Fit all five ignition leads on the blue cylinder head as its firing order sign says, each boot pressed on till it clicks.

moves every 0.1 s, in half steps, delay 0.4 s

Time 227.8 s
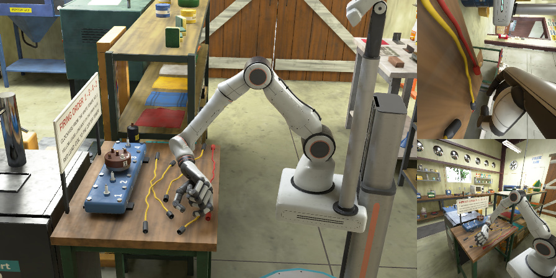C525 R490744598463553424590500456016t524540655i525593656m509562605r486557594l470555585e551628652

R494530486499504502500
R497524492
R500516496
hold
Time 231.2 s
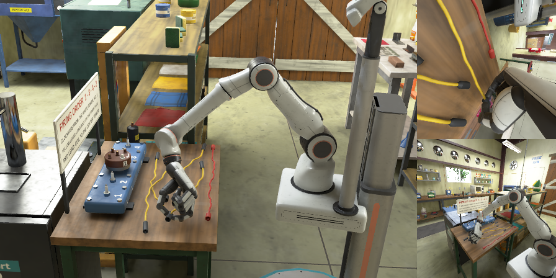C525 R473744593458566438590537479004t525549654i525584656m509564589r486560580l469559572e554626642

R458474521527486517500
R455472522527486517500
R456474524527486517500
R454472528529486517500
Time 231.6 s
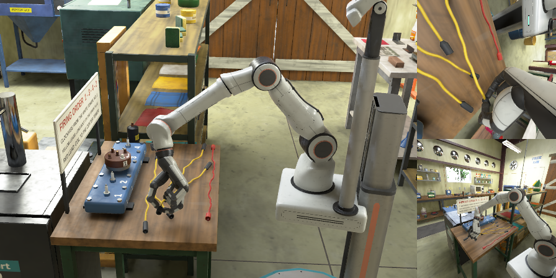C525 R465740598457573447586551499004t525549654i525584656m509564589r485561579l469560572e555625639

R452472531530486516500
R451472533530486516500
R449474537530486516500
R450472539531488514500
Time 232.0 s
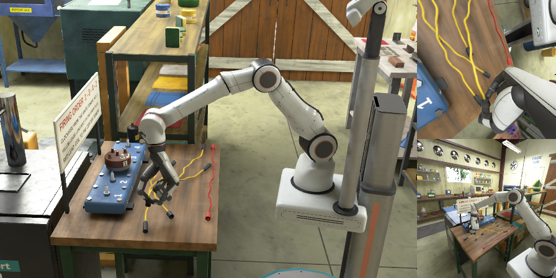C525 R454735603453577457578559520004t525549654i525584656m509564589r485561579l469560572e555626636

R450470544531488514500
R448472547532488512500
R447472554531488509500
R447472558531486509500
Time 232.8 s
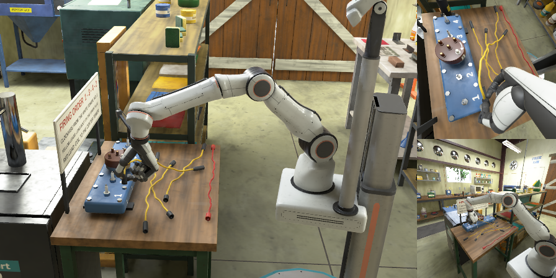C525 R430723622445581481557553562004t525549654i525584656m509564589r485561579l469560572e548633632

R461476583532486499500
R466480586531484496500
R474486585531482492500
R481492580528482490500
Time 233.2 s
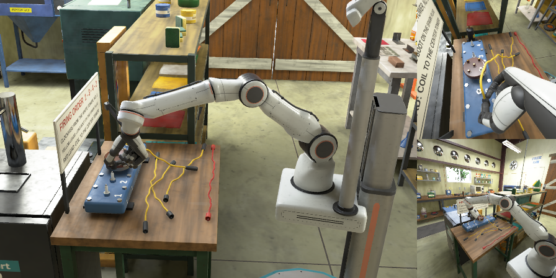C525 R418716638443582494547538580004t525549654i525584656m509564589r485561579l469560572e543638632

R487502568523482490500
R495508554518484491500
R500518538510492494500
R503522524505496498500
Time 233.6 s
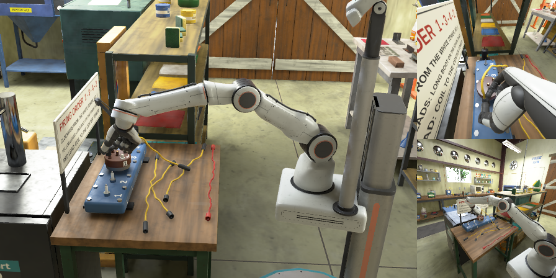C525 R410712656447584506536517592004t525549654i525584656m509564589r485561579l469560572e538644635

R502516513
hold
hold
R504498502
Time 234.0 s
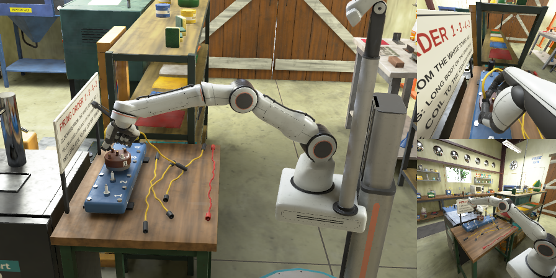C525 R408714668452587511526503596004t525549655i525584656m509564589r485561579l469560572e537646639

hold
hold
hold
hold
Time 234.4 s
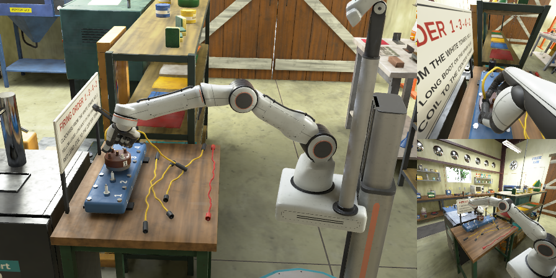C525 R408716670452587511525502597004t525549655i525584656m509564589r485561579l469560572e537646639

R504498500505512507500
R505500498510524512500
R506504497512528515500
R504502497512528515500
R505502498512528515500
R504504497512526515500
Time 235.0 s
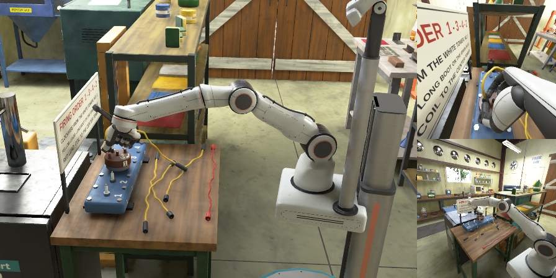C525 R408716670450585517531500595004t525548655i525583656m509564589r485561579l469560572e536646638

R503504499513526514500
R504502500511526513500
R504502500507516508500
R504500502504506505500
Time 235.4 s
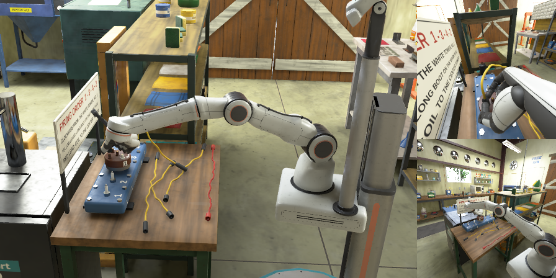C525 R409716670446576535551497586004t525548655i525583656m509564589r485561579l469560572e532656634

hold
hold
R503502499502500501500
R503508499
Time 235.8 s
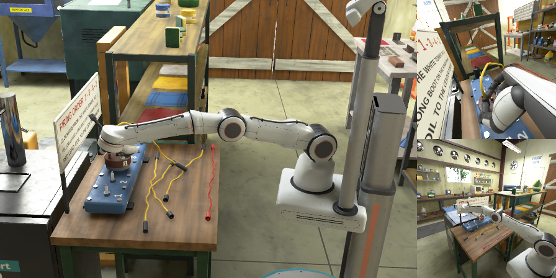C525 R408717670446570547563496578004t525548655i525583656m509564589r485561579l469560572e527670631

R503512499502500501500
R504510502
R504510502
R503508504
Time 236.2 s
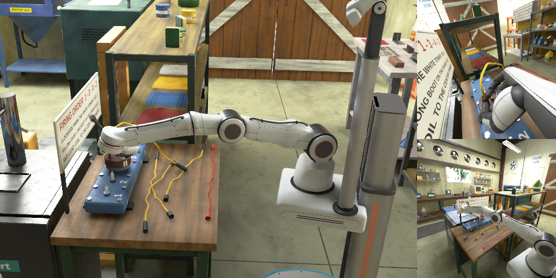C525 R408717670446569548563495577004t525548655i525583656m509564589r485561579l469560572e527671630

R503508504
hold
hold
R503508504
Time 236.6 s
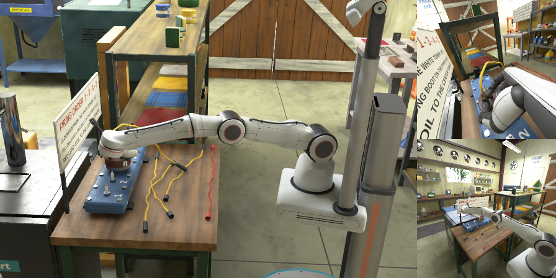C525 R408720670445568549563495577004t525548655i525583656m509564589r485561579l469560572e527672630

R504514502
R503518504
R504520505
R503526504
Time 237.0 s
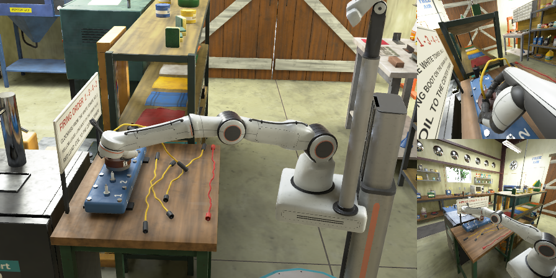C525 R408720670445568549563495577004t526548655i525583656m509564589r485561579l469560572e526672630

R503528504
R503520504
hold
hold
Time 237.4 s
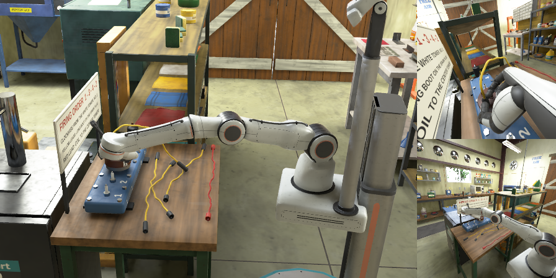C525 R408722670445568549563495578004t526548654i525583656m509564589r485561579l469560572e526673630

R503514504t500509496i502491496
R503510504t499500500i500499500
R503506504t500499500i500501500
R503500504t500498500i500502500
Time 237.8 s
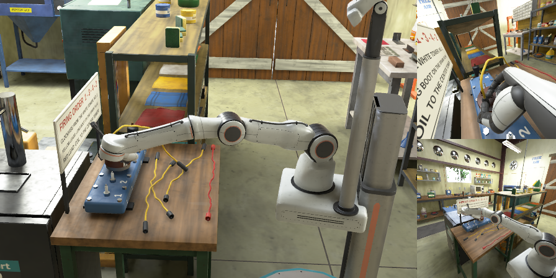C525 R408723670445567549563495577004t527548654i526584656m509564589r485561579l469560572e526673630

R503496504t500497500i500502500
R503492504t500497500i499503500
R504492502t499493502i499507501m500498506r500498505l501498504
R506492501t498495501m500497510l500498504
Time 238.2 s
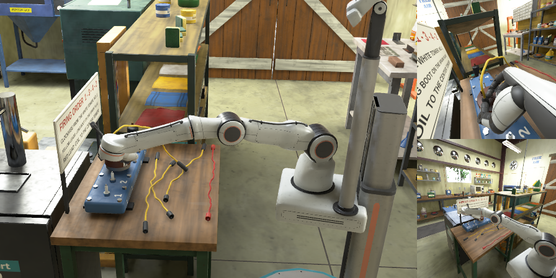C525 R408723670445568549563495577006t527547654i525585656m509564589r485561579l469560572e526673630

R514484494m500497511r500497510l501497508
R526474489499498497500m500500509l500499505
R542464488496496491500m500501507r500500505l500500504
R557462494492492485500r500500503l501500502
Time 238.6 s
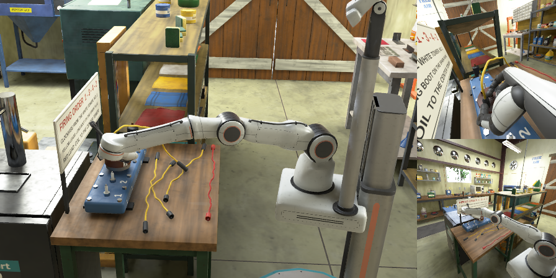C525 R408722670446568549563495577013t526542655i525590656m509562592r485560582l469558574e526673630

R570466505488488476500r500500503l501500502
R577472517486484470500l501500502
R583480532484484469500r500499502l501500502
R588488539484484469500
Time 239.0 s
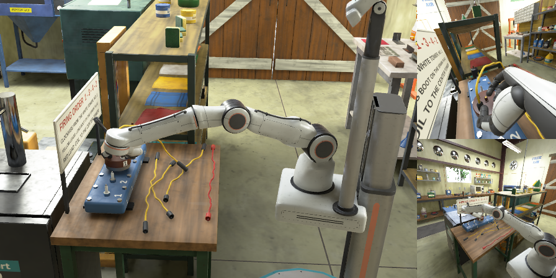C525 R415717668447571546561494579016t525540655i525593657m509561604r485558590l468557581e530661630

R589496546485484468500r500500501l501499501
R589504551485486468500m500500501l500499501
R589512555485486468500
R589516558487484468500
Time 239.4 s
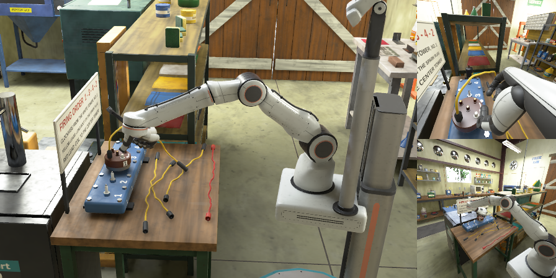C525 R432713672458585532549491587016t525540655i525593657m509562605r486557593l469556583e543638635

R587522559487484468500
R582530559487484468500l501500500
R575538555487484468500
R571544550487484468500
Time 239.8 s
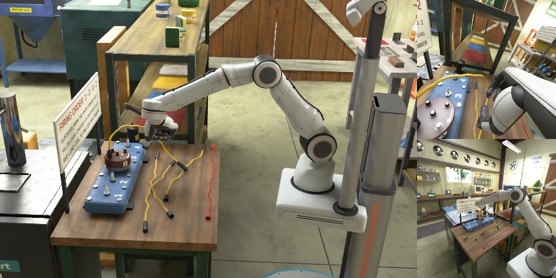C525 R453715682476595518535491593016t525540655i525593657m509562605r486557594l469555584e556624642

R563552544487484468500
R556558540488486471500
R542556528491490479500
R526546516496496491500
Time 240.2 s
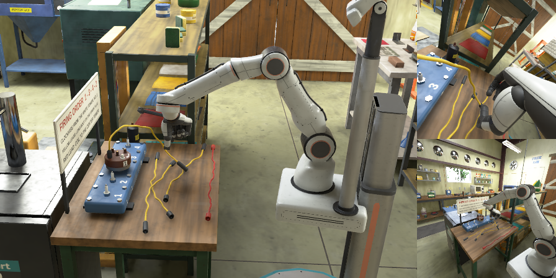C525 R471723693498600506520495598016t525540655i525593657m509562606r486557594l470556584e564618649

R515524506499498497500
R508506502
hold
hold
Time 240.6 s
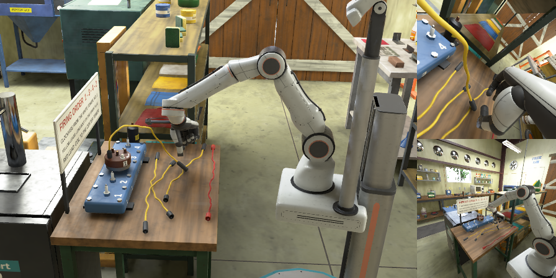C525 R482735700516599498510501600016t525540655i525593657m509562606r486557594l470556584e563619654

R503514499502500496500
R504532500501500494500
R503544499501500494500
R500546500501500494500
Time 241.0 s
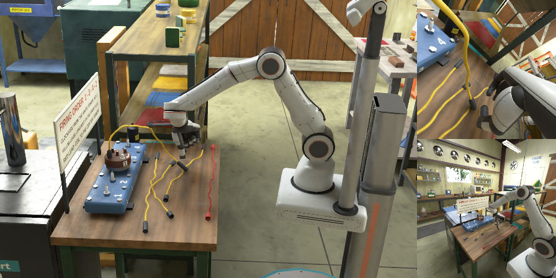C525 R484737701517599498509501600016t525540655i525593657m509562606r486557594l470556584e562620654

R496544500
R493536501
R493524501500500500500
R493516501
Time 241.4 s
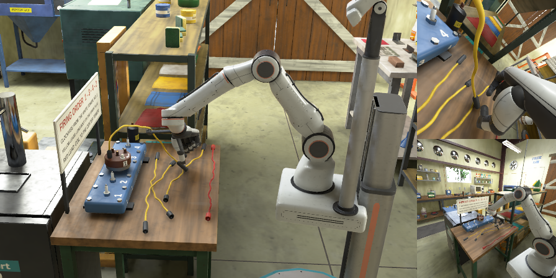C525 R484745701521598498509500600016t525540655i525593657m509562606r486557594l470556584e558623655

hold
hold
R502498501
hold
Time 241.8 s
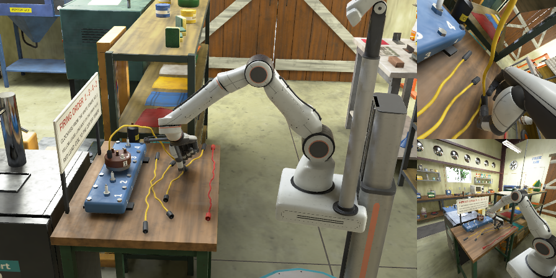C525 R482752701523597498509499600016t525540655i525593657m509562606r486557594l470556584e552627655

Rt500503500i500497500
Rt499505500i500495500
R504500500i500495500
Rt500503500i501495500
R504500500t501502500i501495500
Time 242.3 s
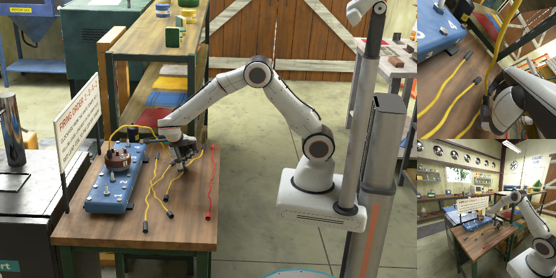C525 R482753701523597499509499600016t525540655i525593657m509562606r486557594l470556584e552628656

Rt501502500i501495500
R504500500t500503500i500495500
Rt500499500i500499500
R504500500t500505497i501494497m500500498r500500498l500500499
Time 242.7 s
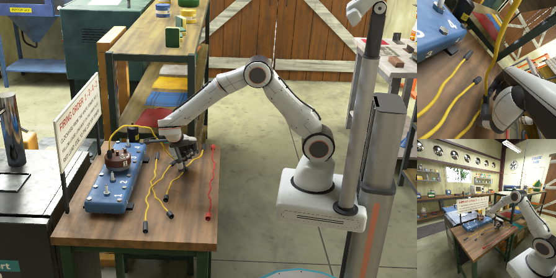C525 R482753701523597499509499600009t524545655i525588657m509562606r486557594l470556584e552628656

Rt501512494i502488493m500499495r500500496l501500496
Rt502518491i503483490r500500496
Rt502517492i503485491m500500495r500500496l501501496
Rt502518492i504483491m500500495r500500496l501501496
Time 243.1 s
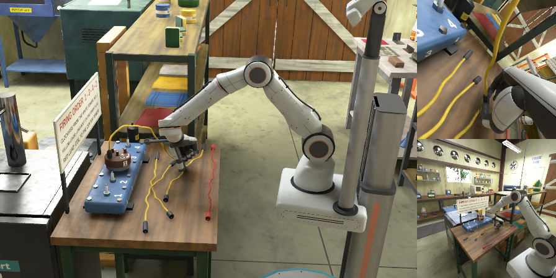C525 R483753701522597499509499600005t525546655i525583657m509562606r486557594l470556584e552628656

R500494500i503483491r500501496
R493478501499498502500m500500496r500501496l500501497
R487456500497494505500t501517493m500500496r500501496l500501497
R475438500495486513500
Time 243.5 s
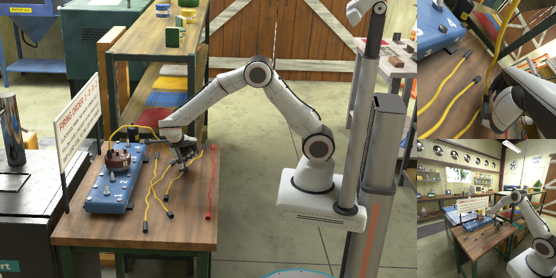C525 R483754701523597499509499600003t525548654i526582656m509561600r486557590l470556580e552628656

R465432502493478519500m500501496r500501496l500501497
R455434504492474520500
R449438503492474523500
R443442502492474523500m500502498r499502498l500501499
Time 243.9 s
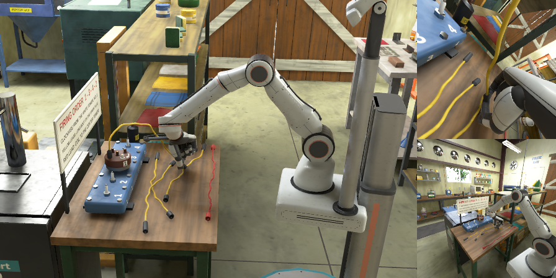C525 R481749701521598498507500600002t525548654i526582656m509561595r486558585l470558576e554626655

R437444503492474523500
R433446503492474525500
R428448503492472525500
R426452504492472525500
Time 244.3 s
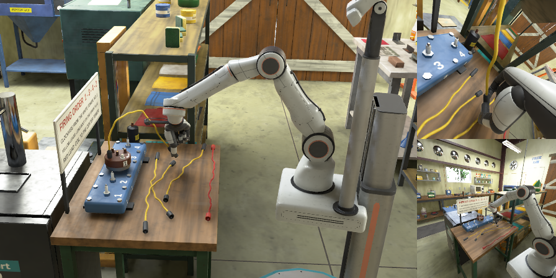C525 R470735701507600495488506599003t525548654i525582656m509562591r486558581l469559573e564619655

R426460504490474524500
R428466503490474524500
R428470503492474525500
R432476505492474525500
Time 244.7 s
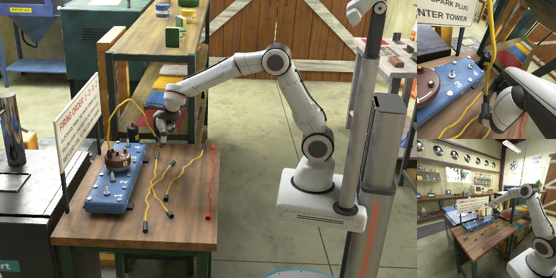C525 R454724701492599489467508594004t525548654i526582656m509564589r486560580l469560572e567617657

R436484505492474525500
R445492505492478523500
R457498505493480521500
R467504503493482519500
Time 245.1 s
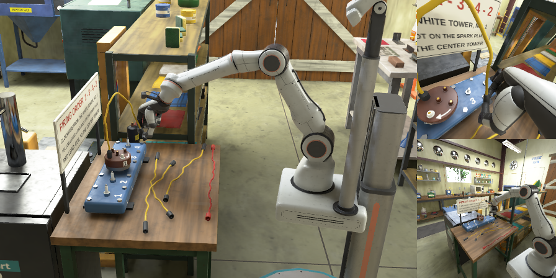C525 R437716701479596479447507585004t525548654i526582656m509564589r486560580l469560572e565619661

R471508503493484517500
R478514504493486517500
R480516503494486515500
R483522502494488512500
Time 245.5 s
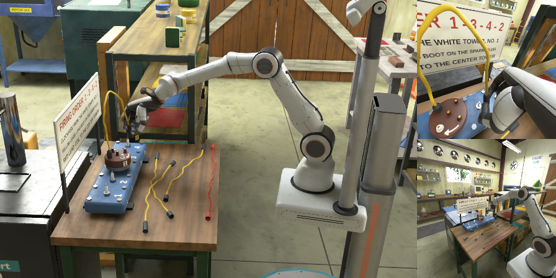C525 R424714701470590469432502573004t525548654i526582656m509564589r486560580l469560572e560623666

R486526502495492509500
R494532499497496505500
R496532498498498504500
R499520497
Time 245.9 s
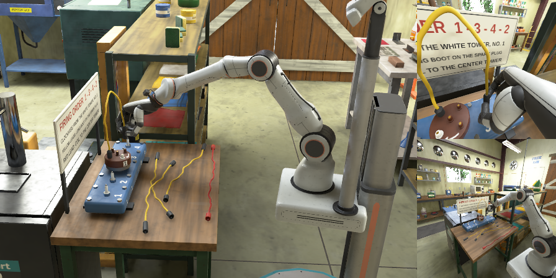C525 R418716702465585462424497564004t525548654i526582656m509564589r486560580l469560572e557627670

R501506498
hold
hold
hold
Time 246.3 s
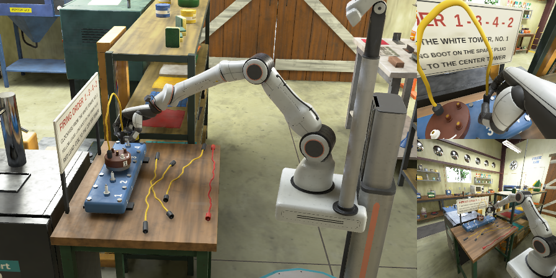C525 R415723702463583459421495561004t525548654i526582656m509564589r486560580l469560572e554631673

hold
hold
R504498497
hold
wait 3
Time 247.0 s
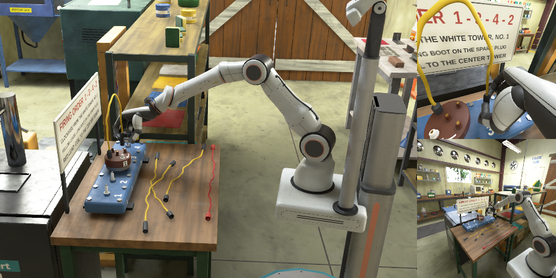C525 R415724702463583458421495561004t525548654i526582656m509564589r486560580l469560572e553631673

R503502499501500498500
R505506498504500497500
R504508497
R503506499
R503508499
R503510499
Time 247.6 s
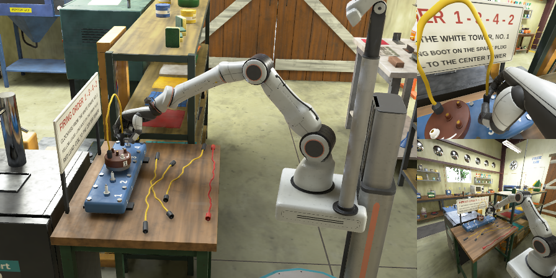C525 R415724702463583459421495561004t525548654i526582656m509564589r486560580l469560572e553631673

R503510499
R503508499
R502508501
R502508501
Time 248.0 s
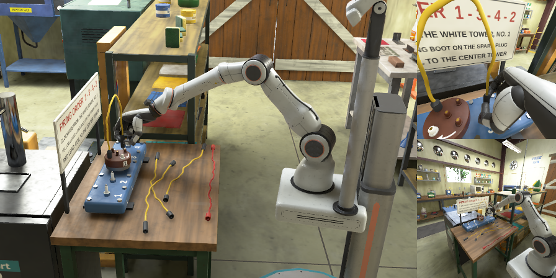C525 R416726701464584460421495561004t525548654i526582656m509564589r486560580l469560572e553632673

R503510499i504482490r500502499
R503510499
hold
R500504500
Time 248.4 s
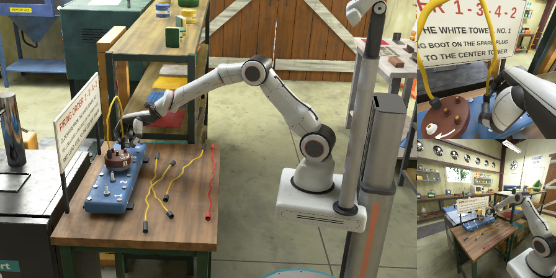C525 R416729701464584460421495561004t525548654i526582656m509564589r486560580l469560572e552632673

hold
hold
R500508500
R501514498
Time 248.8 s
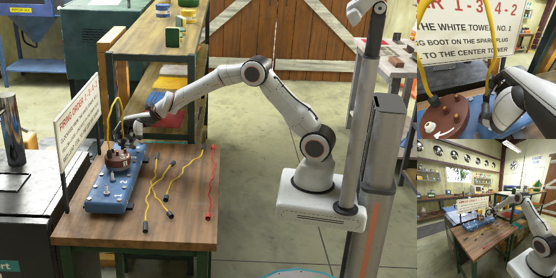C525 R416730701464584460421495561003t525548654i530581656m509564589r486561579l469560572e552633673

R501516498
R501514498500500500500
R503516499
R503520499
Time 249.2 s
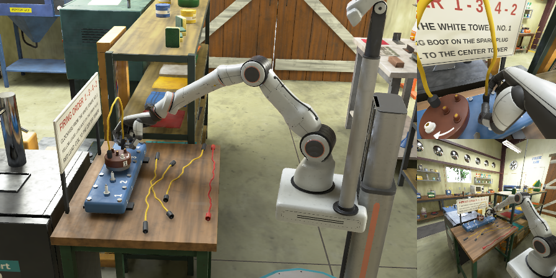C525 R416731701464584460421495561003t525548654i530581656m509564589r486561579l469560572e551633673

R503524499
R504528497
hold
R504520497
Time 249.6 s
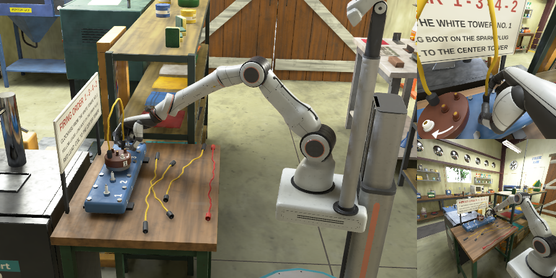C525 R416732701463584460421495561003t525548654i530581656m509564589r486561579l469560572e551634673

hold
hold
R502514496t500509497i498491496
R502510496t499500500i500499500
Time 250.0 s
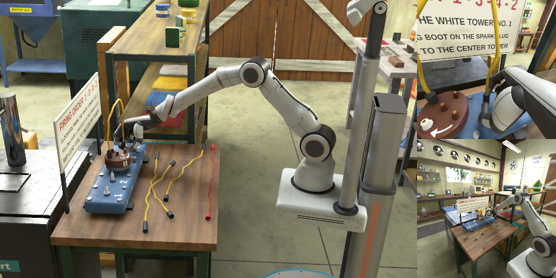C525 R416734701463584460421495561003t526548653i530581656m509564589r486561579l469560572e550634674

R504506497t500499500i500501500
R504502497t500498500
R502496496t501498500i501501500
R503492499t501497500i501502500
R503492499t499492501i499510500m500499506r500498505l501497503
Rt499494501i496511500m500499508l500498504
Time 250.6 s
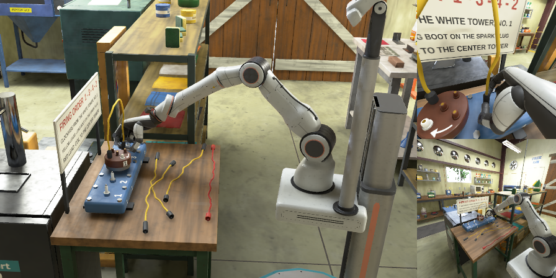C525 R416734701464584460421495561005t525547653i530583656m509564589r486561579l469560572e550634674

Rt499497501i495508500m500499508r500497510l501497508
Ri496501500m499500508r500499506l500500505
Rm499499507r500500505l501500503
Ri499499500m500499506r500500503l501500502
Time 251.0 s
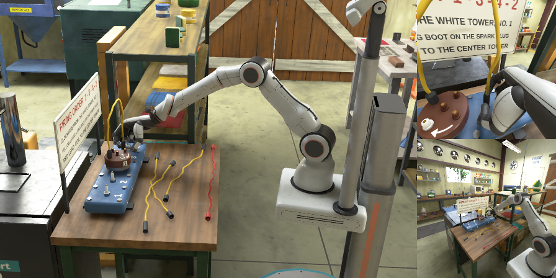C525 R416733701464584460421495561011t526543653i530587656m509564590r486561580l469559573e551634673

R504496502r500500503l501500502
R511488510502502501500m500500502l500500502
R521482520506502501500r500499502l500500502
R527482525515500501500
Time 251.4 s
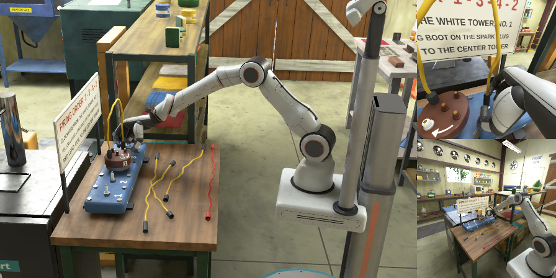C525 R416733701464584460421495561017t525540654i525593656m509562602r486558589l469557580e551634673

R533486528524498501500r500499502l501499502
R538490531530496500500
R542494531533496497500
R546498528533498492500
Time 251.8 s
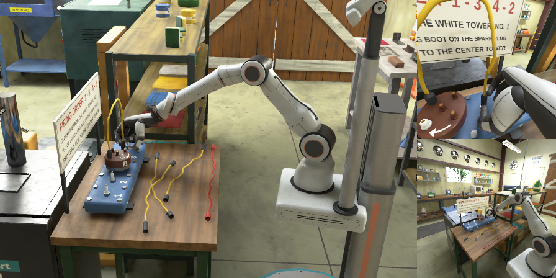C525 R418731704463585462422494562016t525540654i525593656m509562605r486558592l469557582e553632673

R548500525533498488500
R549502519532500487500
R549506514532500485500
R546508506532498485500
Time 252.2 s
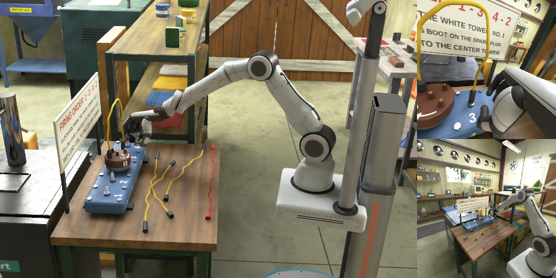C525 R426729711464591480420481557016t525540654i525593657m509562605r486557594l470555584e558626671

R546512499530500482500
R545514492529500479500
R543516486529500479500
R539514482529500479500
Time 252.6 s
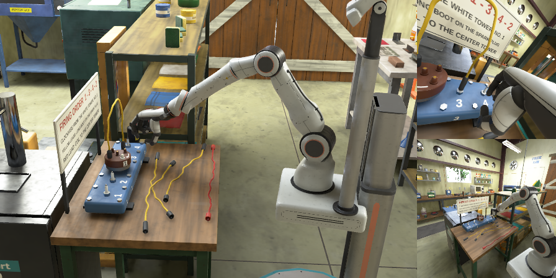C525 R436729718472596503418475551016t525540654i525593657m509562605r486557594l470555584e563621668

R536514478528500476500
R532514474528500476500
R529514470528498476500
R527516469526498475500
